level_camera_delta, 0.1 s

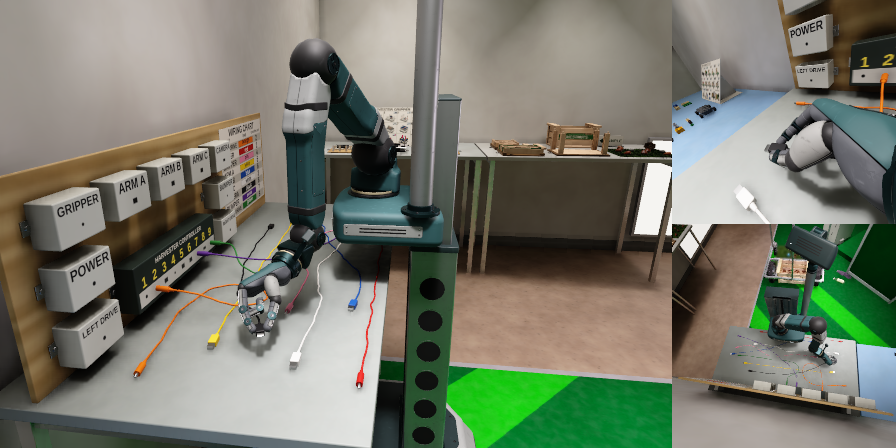R -146 436 745, 14 57 -81, -98 0 -18, 3, tips 15 34 124, 16 59 126, 7 45 63. Base. Camera 491, 0 31 95, 100 1 0

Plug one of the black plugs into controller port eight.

R543497500500492500497t502515495i503485495m500500500 B500500500
